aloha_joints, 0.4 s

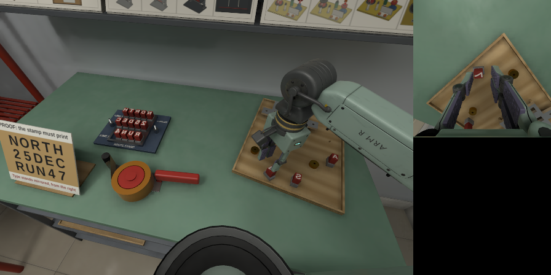R joints 83 98 -74 131 -73 97 -75, 558 -97 895, 0 1 -100, 82 58 1, 34. Torso joints 610. Base. Head 12 49. Camera 231 16 1336, 64 14 -76, 21 -98 0
[1.451, 1.703, -1.284, 2.284, -1.279, 1.688, -1.313, 0.28, 0.610, 0.000, 0.000, 0.000, 0.210, 0.863]

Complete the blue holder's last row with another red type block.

[1.481, 1.688, -1.301, 2.280, -1.309, 1.695, -1.367, 0.28, 0.610, 0.000, 0.000, 0.000, 0.210, 0.863]
